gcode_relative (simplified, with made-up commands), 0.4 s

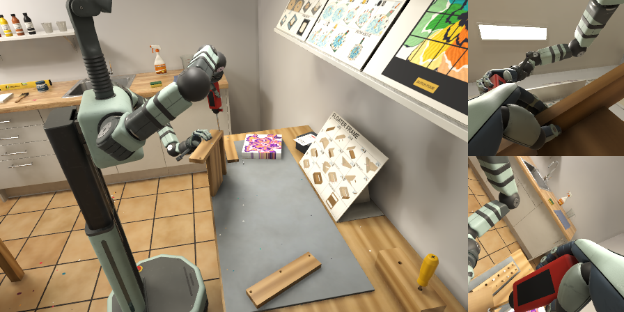R 436 59 399, 2 11 -99, 1 99 11, 25, tips -17 17 96, 19 48 102, 5 61 104, -12 61 101. L 380 -12 231, 44 -90 0, 0 0 -100, 12, tips 10 -27 104, 14 -51 105, 2 -52 105, -12 -52 102. Base. Camera 154 -1069 816, 26 81 -53, 94 -35 -7

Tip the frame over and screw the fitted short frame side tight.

T1 G91 G1 X0.4 Y0.3 Z15.1 A0.0 B0.0 C0.0 S10.1
T2 G91 G1 X0.4 Y-0.3 Z0.3 A0.0 B0.0 C0.0 S0.0
